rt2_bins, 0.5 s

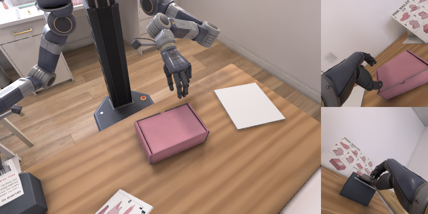R 538 -518 107, 86 11 -50, 49 5 87, 0, tips 15 42 124, 24 52 125, 6 53 124, -10 42 56, -22 42 51. L 556 66 173, 42 -2 -91, -91 4 -42, 60, tips 15 -10 124, 23 -84 125, 6 -84 125, -10 -40 66, -22 -39 60. Base. Camera 930 -203 639, -56 31 -77, 46 89 2

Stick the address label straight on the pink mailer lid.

0 102 125 178 128 128 128 255 128 128 128 128 128 128 128 128 128 128 128 128 128 128 128 129 128 128 128 128 128 98 128 128 128 128 128 128 128 128 128 128 128 128 128 128 128 128 128 128
